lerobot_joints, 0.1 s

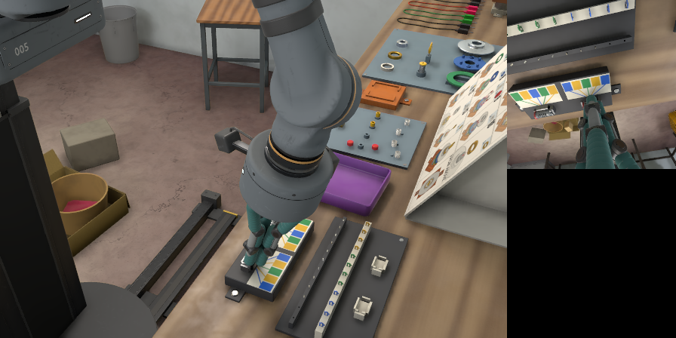R joints 10 -5 61 96 -8 45 -50, 528 -39 844, -26 6 -96, 48 -86 -19, 2. Torso joints 841. Camera 760 -522 1391, -35 72 -60, 90 43 -1
{"j1.pos": 9.9, "j2.pos": -5.4, "j3.pos": 60.7, "j4.pos": 96.2, "j5.pos": -7.8, "j6.pos": 44.8, "j7.pos": -50.0, "grip.pos": 2, "t1.pos": 841.4}

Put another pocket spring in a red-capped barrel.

{"j1.pos": 10.1, "j2.pos": -5.3, "j3.pos": 60.9, "j4.pos": 95.8, "j5.pos": -7.4, "j6.pos": 45.4, "j7.pos": -51.0, "grip.pos": 10, "t1.pos": 841.4}
